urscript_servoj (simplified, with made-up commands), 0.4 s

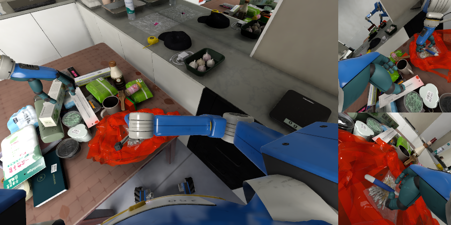R joints 42 20 -65 118 14 -93 64, 421 84 37, 0 0 -100, 94 35 0, 18, tips 17 24 106, 17 70 108, 6 44 75. L joints 43 88 -39 104 118 -62 -36, 513 306 206, -8 -5 -100, -53 85 0, 48, tips 15 -15 124, 21 -78 125, 4 -78 125. Torso joints 544. Base. Head -10 55. Camera 124 -10 573, 56 -10 -82, -17 -98 0
right: servoj([0.7307, 0.3467, -1.1330, 2.0604, 0.2489, -1.6144, 1.1124])
right: rq_move(207)
right: set_thumb([0.017, 0.024, 0.106])
right: set_index([0.017, 0.070, 0.108])
right: set_middle([0.006, 0.044, 0.075])
left: servoj([0.7476, 1.5381, -0.6829, 1.8140, 2.0629, -1.0861, -0.6254])
left: rq_move(127)
left: set_thumb([0.015, -0.015, 0.124])
left: set_index([0.021, -0.078, 0.125])
left: set_middle([0.004, -0.078, 0.125])
set_torso([0.544])
set_base([0.000, 0.000, 0.0000])
set_head([-0.1737, 0.9591])

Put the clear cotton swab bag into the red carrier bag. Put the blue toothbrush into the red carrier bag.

right: servoj([0.8350, 0.3310, -0.9972, 2.1565, 0.3909, -1.7907, 1.0884])
right: set_index([0.017, 0.071, 0.107])
right: set_middle([0.006, 0.044, 0.074])
left: servoj([0.7461, 1.5375, -0.6837, 1.8143, 2.0618, -1.0842, -0.6261])
left: rq_move(126)
left: set_index([0.021, -0.079, 0.125])
left: set_middle([0.004, -0.079, 0.125])
set_torso([0.545])
set_base([0.000, 0.000, -0.0002])
